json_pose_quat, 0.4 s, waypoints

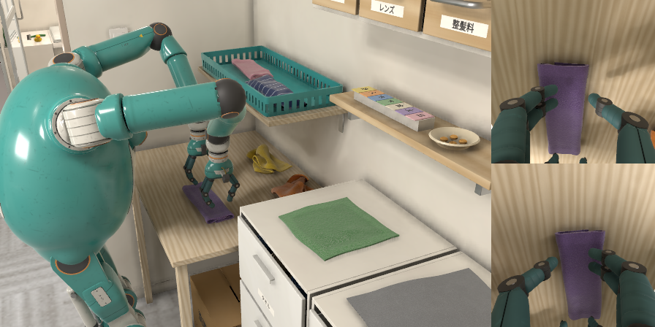R 392 -71 59, 0 5 -100, -100 1 0, 45, tips 0 -32 145, 12 31 147, -12 31 147. L 392 97 59, 0 -5 -100, 100 0 0, 45, tips 0 32 145, 12 -31 147, -12 -31 147. Base. Camera -68 -1414 868, 34 83 -43, 92 -39 -3
{"right": {"position": [0.392, -0.071, 0.059], "rotation": [0.019, -0.704, 0.710, 0.016], "gripper": 0.045, "thumb": [0.000, -0.032, 0.145], "index": [0.012, 0.031, 0.147], "middle": [-0.012, 0.031, 0.147]}, "left": {"position": [0.392, 0.097, 0.059], "rotation": [0.017, 0.706, 0.708, -0.018], "gripper": 0.045, "thumb": [0.000, 0.032, 0.145], "index": [0.012, -0.031, 0.147], "middle": [-0.012, -0.031, 0.147]}, "base": [0.000, 0.000, 0.000]}

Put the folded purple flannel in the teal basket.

{"right": {"position": [0.397, -0.071, 0.056], "rotation": [-0.007, -0.702, 0.712, 0.015], "gripper": 0.050, "thumb": [0.000, -0.034, 0.145], "index": [0.012, 0.033, 0.147], "middle": [-0.012, 0.033, 0.147]}, "left": {"position": [0.397, 0.097, 0.055], "rotation": [-0.007, 0.706, 0.708, -0.020], "gripper": 0.050, "thumb": [0.000, 0.034, 0.146], "index": [0.012, -0.033, 0.147], "middle": [-0.012, -0.033, 0.147]}}
